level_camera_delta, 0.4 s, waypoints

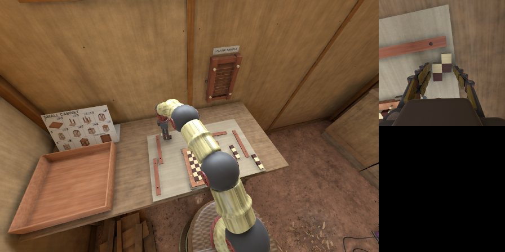R -179 923 667, 0 100 0, -12 0 99, 66. Base. Camera 969, 0 78 63, 100 0 0

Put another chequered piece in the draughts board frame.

R500500500500500500479 B500500500
